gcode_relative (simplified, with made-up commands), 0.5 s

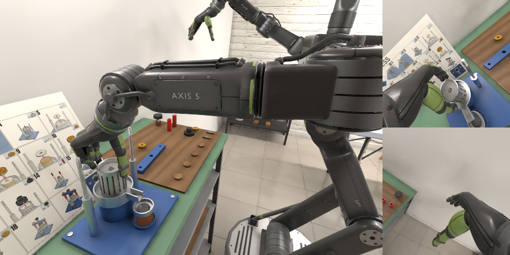R 548 -220 415, 0 0 -100, 100 0 0, 96, tips 15 -12 123, 21 106 124, 4 106 125, -13 107 122, -28 104 102. L 498 527 142, -2 -4 -100, -100 8 2, 69, tips 15 -2 124, 24 -87 125, 6 -86 125, -10 -42 58, -22 -41 52. Base. Camera 193 816 416, 32 -85 -41, -93 -37 4

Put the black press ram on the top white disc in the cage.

T2 G91 G1 X0.1 Y0.4 Z16.8 A0.0 B0.0 C0.0 S68.2
T2 M100 (thumb) 0.1 -4.7 0.1
T2 M100 (ring) 0.1 2.9 6.2
T2 M100 (little) -0.4 0.4 5.2
